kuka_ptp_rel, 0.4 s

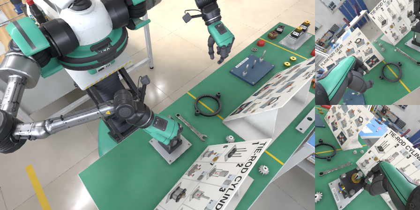R joints 89 42 -81 107 69 -61 39, 516 -27 150, -9 11 -99, 86 51 -2, 1, tips 14 36 124, 16 59 125, 7 44 67, -10 40 60, -21 40 54. L joints 90 98 -72 134 77 -65 35, 421 319 213, 1 0 -100, -100 9 -1, 11, tips 15 -28 124, 15 -65 125, 6 -43 74, -10 -40 66, -22 -39 59. Torso joints 234. Base. Camera 756 -223 733, -50 34 -80, 65 76 -8

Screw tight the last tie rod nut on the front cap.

R: PTP_REL {A1 0.59, A2 -9.24, A3 -1.59, A4 2.77, A5 -18.63, A6 -26.67, A7 47.78}
R: GRIP(0.0)
R: SET_middle({middle_x 0.1, middle_y 0.1, middle_z -2.6})
R: SET_ring({ring_x 0.1, ring_y 0.9, ring_z -2.3})
R: SET_little({little_x -0.3, little_y 0.8, little_z -1.0})
L: PTP_REL {A1 -0.03, A2 -0.04, A3 -0.02, A4 0.04, A5 -0.08, A6 -0.01, A7 0.08}
